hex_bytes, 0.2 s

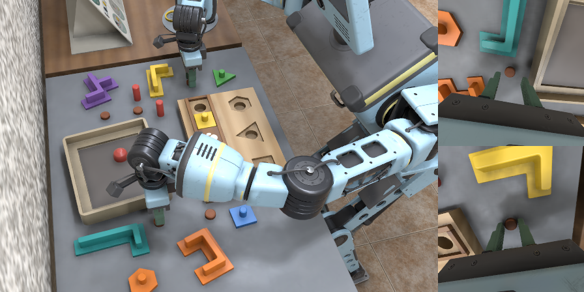R -81 1003 1144, -1 100 0, -24 0 97, 30. L -137 974 663, -1 100 1, -24 -1 97, 44. Base. Camera 1022, 0 75 66, 100 0 0

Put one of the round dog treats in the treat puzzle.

800800800800800800CE6800800800800800800997800800800
